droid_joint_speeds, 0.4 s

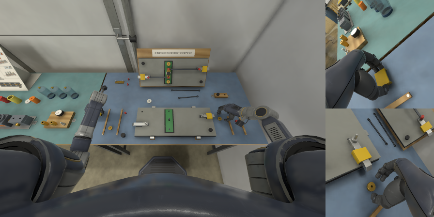R joints 99 54 -101 87 80 -51 -46, 411 -389 44, 0 0 -100, 87 50 0, 37, tips 15 21 124, 24 73 126, 7 73 125, -10 40 66, -22 39 59. L joints 65 31 -70 79 -9 -88 86, 453 441 17, -1 0 -100, -11 -99 0, 35, tips 15 -21 124, 23 -71 125, 6 -71 125, -10 -40 61, -21 -39 55. Torso joints 698. Base. Head 0 60. Camera 99 0 692, 50 0 -87, 0 -100 0

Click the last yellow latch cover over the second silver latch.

[0.00, 0.00, 0.00, 0.00, 0.00, 0.00, 0.00, 0.61, 0.000, 0.000, 0.000, 0.000, 0.000, 0.000, 0.000, 0.000, 0.000, 0.000, 0.000, 0.000, 0.000, 0.000, 0.000, 0.00, 0.01, 0.01, 0.03, 0.01, -0.03, -0.02, 0.79, 0.000, 0.000, 0.000, 0.000, 0.000, 0.000, 0.000, 0.000, 0.000, 0.000, -0.001, -0.006, -0.002, 0.001, -0.003, 0.000, 0.000, 0.000, 0.000, 0.00, 0.00]
